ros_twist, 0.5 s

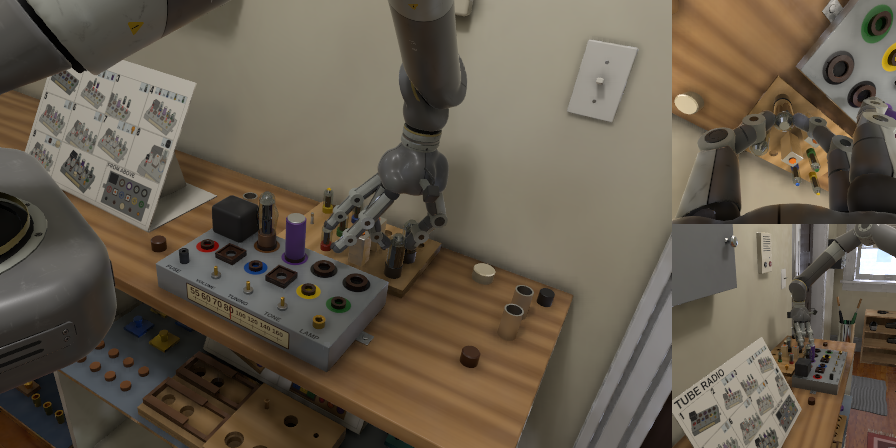R 675 67 95, -5 3 -100, -83 55 6, 23, tips 0 -24 175, 30 108 170, 0 22 178, -30 115 164. Base. Camera 53 -463 610, 57 63 -52, 77 -63 7

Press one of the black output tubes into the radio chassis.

twist: {linear: {x: -0.069, y: -0.020, z: 0.108}, angular: {x: 0.00, y: 0.00, z: -0.04}}
gripper: {position: 0.008}
thumb: {thumb_x: 0.000, thumb_y: 0.002, thumb_z: 0.000}
index: {index_x: 0.000, index_y: -0.004, index_z: 0.003}
middle: {middle_x: 0.000, middle_y: 0.000, middle_z: 0.000}
ring: {ring_x: 0.000, ring_y: -0.024, ring_z: 0.015}
cmd_vel: {linear: {x: 0.000, y: 0.000}, angular: {z: 0.000}}
